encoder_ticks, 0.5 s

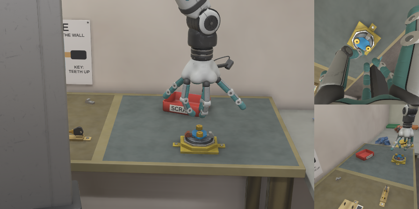R joints 75 41 105 0 35 139, 199 -504 120, 0 0 -100, -83 56 0, 30, tips 0 -23 146, 113 -36 129, 14 18 147, -13 19 147, -113 -36 129. Torso joints 823. Camera -1098 -96 647, 91 -20 -35, -21 -98 1
2898,2511,3238,2053,2443,3628,30,0,-23,146,113,-36,129,14,18,147,-13,19,147,-113,-36,129,823

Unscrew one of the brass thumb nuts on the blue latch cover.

2898,2537,3232,2047,2420,3977,30,0,-23,146,113,-37,129,14,19,147,-13,19,147,-113,-37,129,823
